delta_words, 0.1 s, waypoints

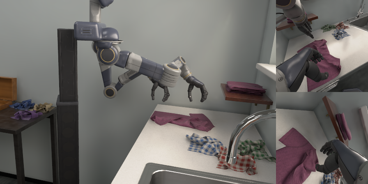R 361 389 1367, 1 94 -34, 100 0 2, 48, tips 15 15 124, 21 78 126, 4 78 125, -13 78 122, -27 81 110. L 144 409 1420, -14 90 -41, -95 0 32, 48, tips 15 -15 124, 21 -78 126, 4 -78 125, -12 -78 122, -28 -80 109. Base. Camera 1442, 1 25 97, 100 -5 0

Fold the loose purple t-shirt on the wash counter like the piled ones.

R near 1 tipaway 0 close 2t500502500i500497500m500498500r500498500l499498500 L right 0 tipaway 0 close 2t500497500i500502500m500502500r500502500l500503500 B500501500
